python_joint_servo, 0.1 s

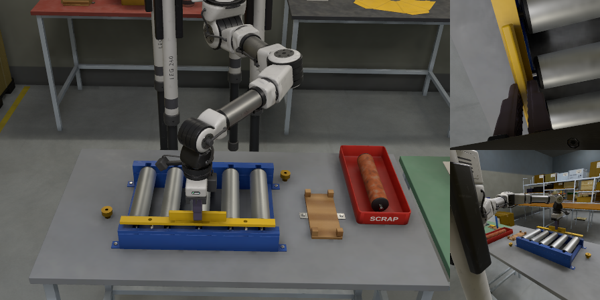R joints -17 95 96 75 84 85 48, 817 -213 112, 1 0 -100, -96 27 -1, 7. Torso joints 655. Base. Camera 1815 -417 989, -80 22 -56, 25 97 1
arm.servo_j([-0.302, 1.652, 1.675, 1.316, 1.469, 1.483, 0.833])
arm.gripper.move(0.007)
torso.move(0.655)
base.move(0.000, 0.000, 0.000)

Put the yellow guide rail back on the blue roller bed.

arm.servo_j([-0.306, 1.655, 1.672, 1.318, 1.467, 1.486, 0.835])
arm.gripper.move(0.000)
